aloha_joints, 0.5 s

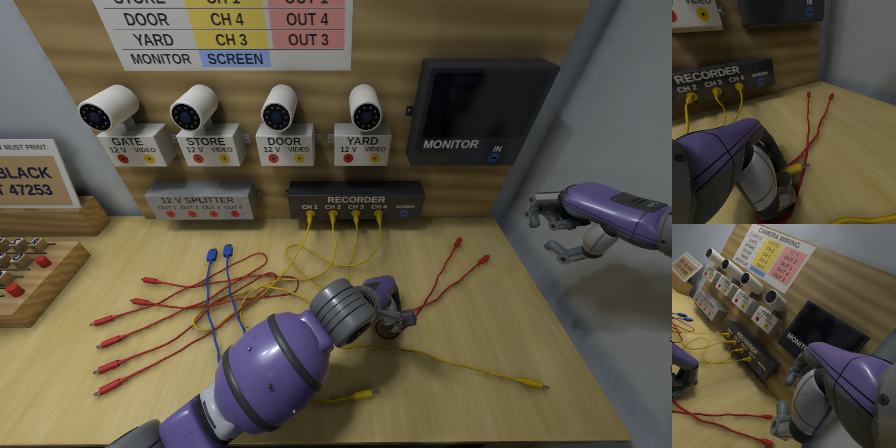R joints 40 26 30 123 61 -90 -22, 482 -309 209, 36 17 -92, 82 40 40, 13, tips 17 27 107, 17 66 108, 6 44 74, -10 40 66. L joints 51 9 -51 100 12 -64 57, 467 -124 0, -7 -44 -89, -99 15 0, 0, tips 18 -33 107, 19 -54 109, 7 -43 69, -10 -40 61. Torso joints 408. Base. Head 0 43. Camera 177 0 515, 74 0 -68, 0 -100 0
[0.887, 0.152, -0.896, 1.742, 0.208, -1.115, 0.990, 0.00, 0.018, -0.033, 0.107, 0.019, -0.054, 0.109, 0.007, -0.043, 0.069, -0.010, -0.040, 0.061, 0.693, 0.451, 0.524, 2.155, 1.058, -1.572, -0.378, 0.13, 0.017, 0.027, 0.107, 0.017, 0.066, 0.108, 0.006, 0.044, 0.074, -0.010, 0.040, 0.066, 0.408, 0.000, 0.000, 0.000, -0.001, 0.742]

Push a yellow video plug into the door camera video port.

[0.898, 0.149, -0.889, 1.771, 0.216, -1.154, 0.990, 0.01, 0.019, -0.045, 0.100, 0.022, -0.041, 0.100, 0.007, -0.043, 0.063, -0.010, -0.042, 0.057, 0.693, 0.451, 0.524, 2.155, 1.059, -1.572, -0.378, 0.14, 0.017, 0.027, 0.107, 0.018, 0.067, 0.108, 0.006, 0.044, 0.074, -0.010, 0.040, 0.066, 0.408, 0.000, 0.000, 0.000, -0.001, 0.742]
